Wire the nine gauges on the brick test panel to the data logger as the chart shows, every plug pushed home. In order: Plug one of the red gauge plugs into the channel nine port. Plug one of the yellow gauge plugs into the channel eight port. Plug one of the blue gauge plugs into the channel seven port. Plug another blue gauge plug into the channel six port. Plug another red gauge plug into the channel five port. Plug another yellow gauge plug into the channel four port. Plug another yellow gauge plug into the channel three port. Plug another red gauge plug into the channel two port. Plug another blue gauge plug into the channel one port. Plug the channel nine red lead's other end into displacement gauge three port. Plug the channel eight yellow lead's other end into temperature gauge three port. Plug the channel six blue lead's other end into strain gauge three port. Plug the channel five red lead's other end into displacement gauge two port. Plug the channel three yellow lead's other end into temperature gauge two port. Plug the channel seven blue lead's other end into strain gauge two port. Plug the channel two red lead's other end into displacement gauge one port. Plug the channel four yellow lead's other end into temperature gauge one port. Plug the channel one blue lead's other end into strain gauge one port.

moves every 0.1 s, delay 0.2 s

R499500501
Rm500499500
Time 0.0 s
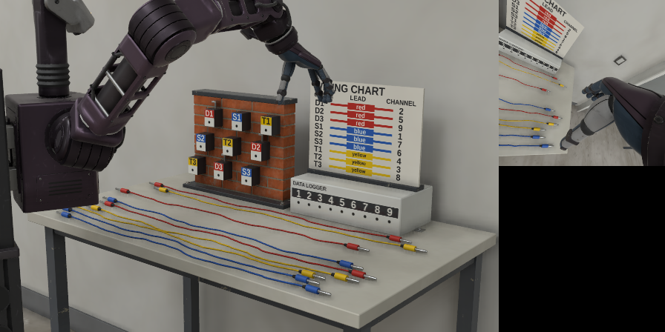C513 R527556610500600500589500546081t513490603i518589604m503590605r489590602l476588586e466521545

Ri498500500m500484499r500491501l500498501
Ri496500500m500463488r500464495l502480506
Ri496500500m501453468r502446473l505455497
Ri497500500m502465463r502457456l506449473
Rl503468461
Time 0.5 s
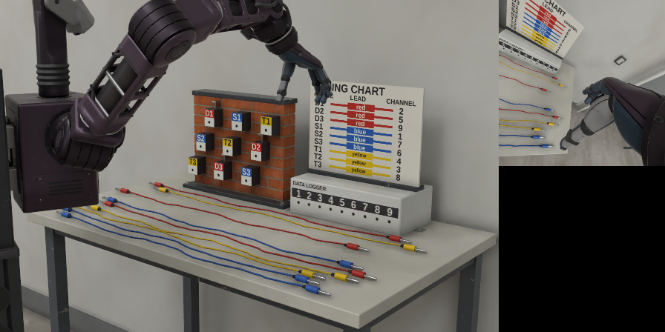C513 R527556610500600500589500546073t513490603i515589604m503562599r489565601l477575591e466521545

Rm501496489l502490471
Rm500499494
Rt500501500i500499500r500501496l501500495
Rt500512501i500489501m500500497l500500496
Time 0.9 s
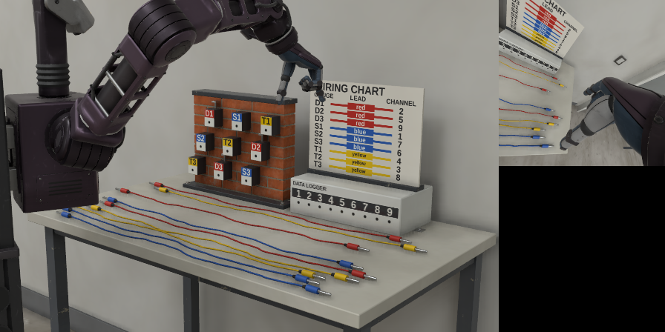C513 R527556610500600500589500545060t513489603i513589604m505537566r491533559l482533554e466521545

Rt500514501i500485501
Rt500514501i500485501r500500499
Rt500512500i500487500
Rt500513500i500487500
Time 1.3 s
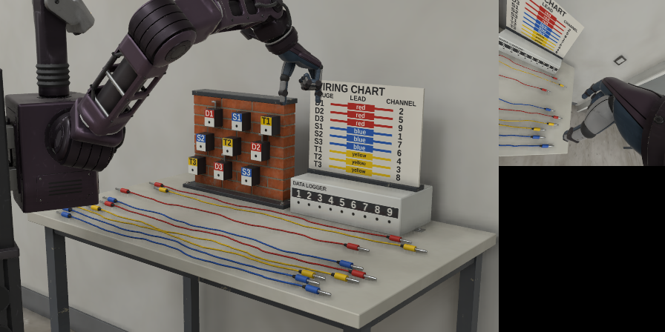C513 R527556610500600500589500546042t513501604i513576605m505536563r491534556l482533550e466521545

Rt500512500i500488500
Rt500510500i500490500
Rt500508500i500495500
Rt500502499i500495499
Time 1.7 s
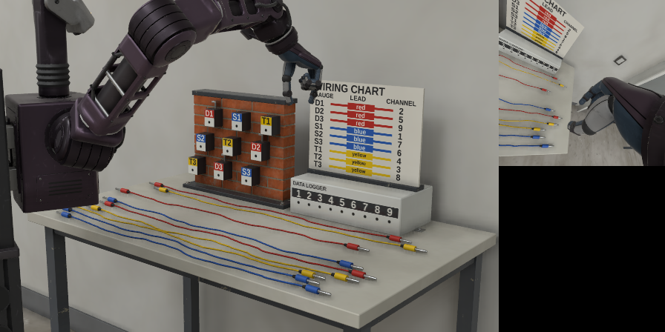C513 R527556610500600500589500546020t513516605i513561605m505536562r491534556l482533550e466521545

Rt501516495i502481494m500500498r500500498l500500499
Rt500507498i500493498m500500499r500500499l501500500
Rt502521493i503483493m500500498r500500498l500501498
Rt500500501i500502502m500500501r500500501l501500500
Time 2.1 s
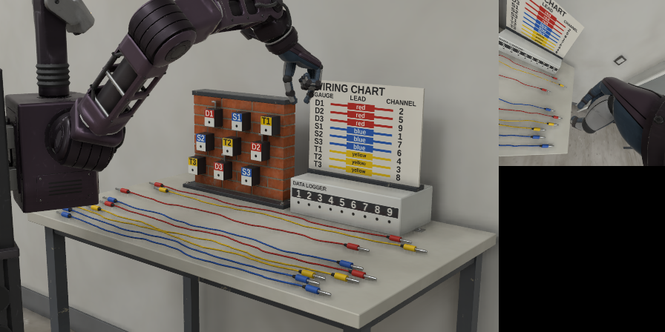C513 R527556610500600500589500546002t513527602i514547603m505536561r491534555l482533550e466521545

Rt499491503i498511504l500500501
hold
R499499501
hold
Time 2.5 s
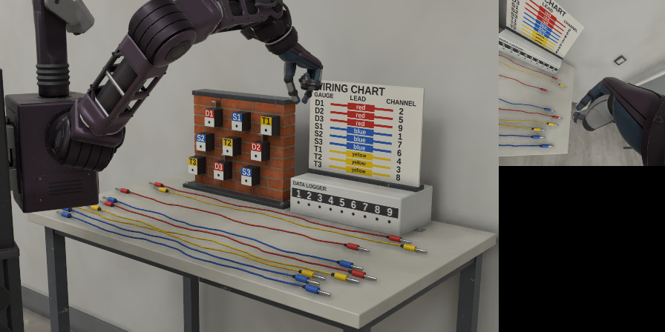C513 R527556610500600500589500546003t513527603i514551605m505536562r491534555l482533550e466521545

hold
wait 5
R498499502
hold
hold
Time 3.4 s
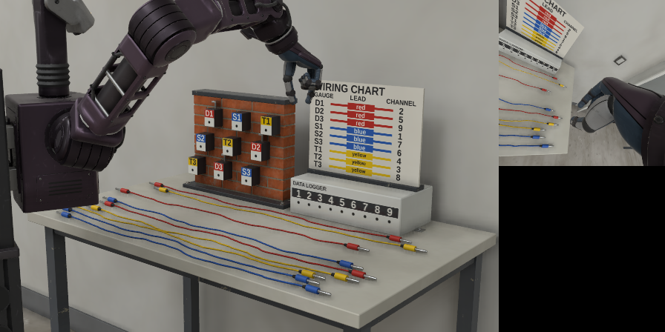C513 R527556610500600500589500546011t513522604i513555606m505537562r491534556l482533550e466521545

hold
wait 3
R499500501e501498498
Re501496498
R500501500e501494497
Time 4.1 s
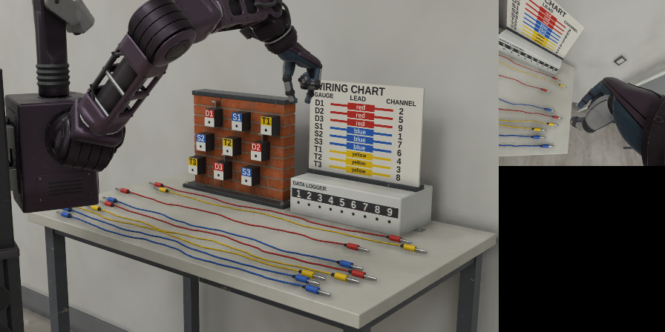C513 R527556610500600500589500546011t513522604i513555606m505537562r491534556l482533550e466520545

Re501493497
R499500501e502492497
Re502490497
Re502489497
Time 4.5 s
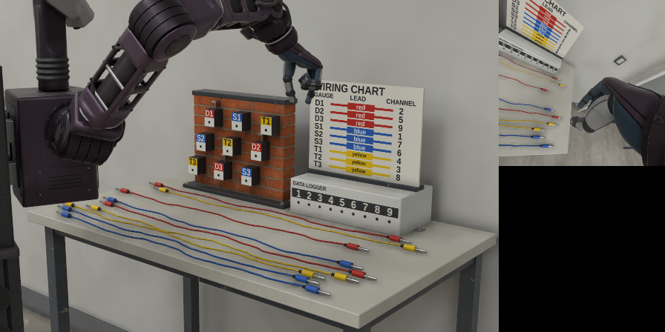C513 R527556610500600500589500546011t513522604i513555606m505537562r491534556l482533550e467518545

Re503488496
Re503487496
Re503486497
Re503485497
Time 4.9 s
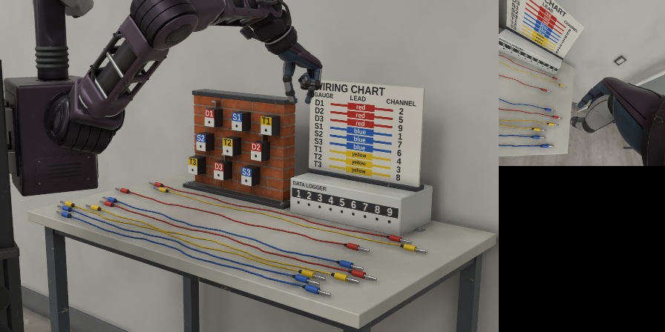C513 R527556610500600500589500545011t513522604i513555606m505537562r491534556l482533550e467514544

R499500501e504484497
Re505483497
Re505482498
Re505482498
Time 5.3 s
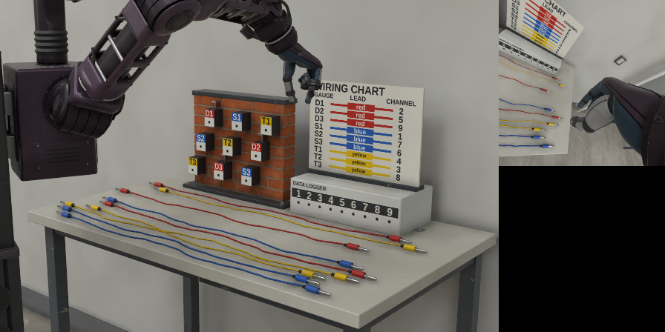C513 R527556610500600500589500546011t513522604i513555606m505537562r491534556l482533550e469508543

Re505482499
Re505482499
Re506482500
Re506482500
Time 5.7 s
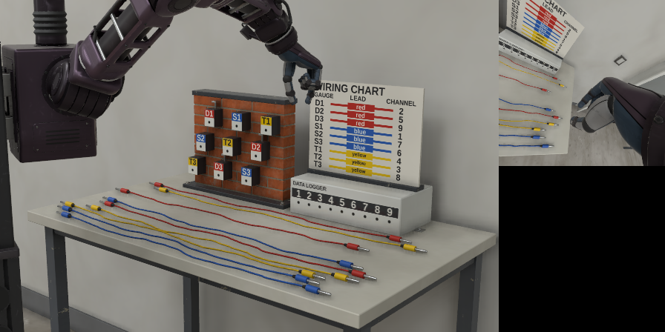C513 R527556610500600500589500546011t513522604i513555606m505537562r491534556l482533550e471501543

Re506482501
Re506483501
Re507484501
Re507484501
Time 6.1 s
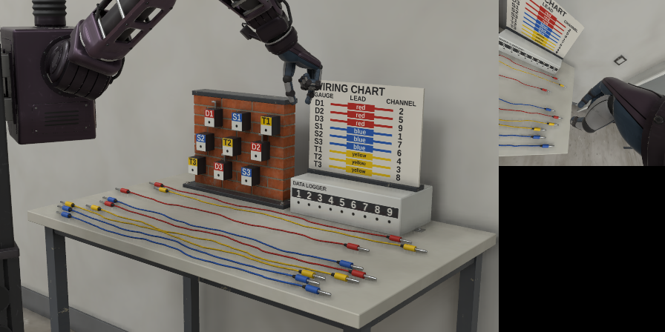C513 R527556610500600500589500546011t513522604i513555606m505537562r491534556l482533550e473494543

Re508484501
Re508485501
Re508486501
Re508487501
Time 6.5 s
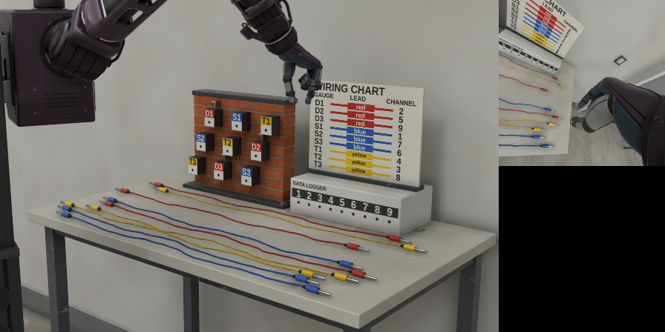C513 R527556610500600500589500545011t513522604i513555606m505537562r491534556l482533550e476487544

Re509488500
Re509489500
Re509490500
Re507492500
